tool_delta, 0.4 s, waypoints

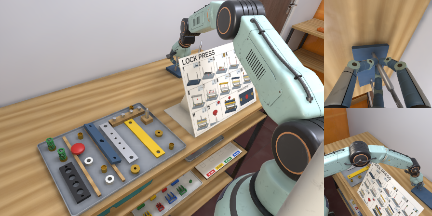R 123 546 1034, -11 90 41, -24 -43 87, 6, tips 0 -9 145, 7 7 146, -11 8 147. Base. Camera 612, 6 64 77, 100 -9 0

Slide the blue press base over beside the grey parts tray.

R535464481500500500509t500517490i476483480m529482478 B500500500
